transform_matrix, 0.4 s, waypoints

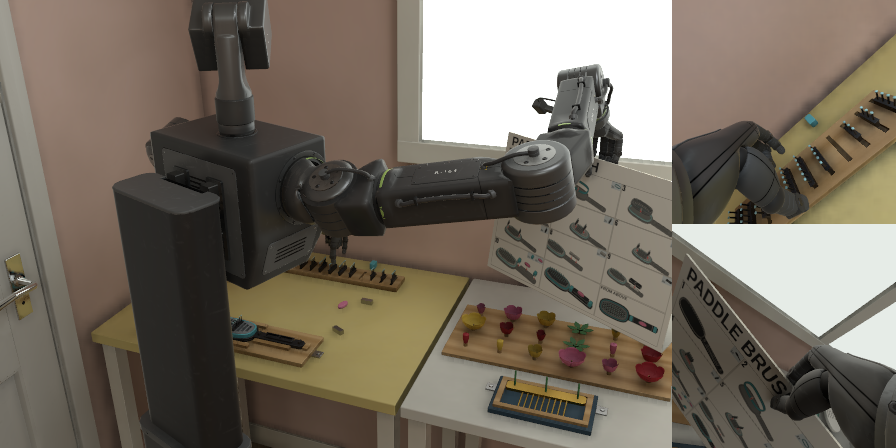R 559 -402 1282, 0 0 -100, 100 0 0, 0, tips 12 30 105, 16 42 105, 4 41 103, -11 37 102, -23 41 92. L 608 301 869, -1 -1 -100, -94 -33 1, 38, tips 12 -5 104, 13 -74 105, 5 -36 62, -8 -34 55, -18 -32 50. Base. Camera -708 -958 1758, 66 64 -40, 68 -73 -4
right matrix: 0.001 1.000 0.004 0.559 1.000 -0.001 -0.003 -0.402 -0.003 0.004 -1.000 1.282; gripper: 0.000; thumb: 0.012 0.030 0.105; index: 0.016 0.042 0.105; middle: 0.004 0.041 0.103; ring: -0.011 0.037 0.102; little: -0.023 0.041 0.092
left matrix: 0.328 -0.944 -0.011 0.608 -0.945 -0.328 -0.005 0.301 0.001 0.012 -1.000 0.869; gripper: 0.038; thumb: 0.012 -0.005 0.104; index: 0.013 -0.074 0.105; middle: 0.005 -0.036 0.062; ring: -0.008 -0.034 0.055; little: -0.018 -0.032 0.050
base: 0.000 0.000 0.000

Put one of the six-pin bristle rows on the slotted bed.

right matrix: 0.000 1.000 -0.002 0.558 1.000 0.000 0.000 -0.402 0.000 -0.002 -1.000 1.283; thumb: 0.011 0.046 0.098; index: 0.016 0.032 0.102; middle: 0.003 0.040 0.102; ring: -0.010 0.034 0.100
left matrix: 0.317 -0.948 -0.003 0.617 -0.948 -0.317 -0.005 0.301 0.004 0.004 -1.000 0.857; gripper: 0.037; thumb: 0.012 -0.006 0.104; middle: 0.005 -0.036 0.061
base: 0.000 0.000 0.001
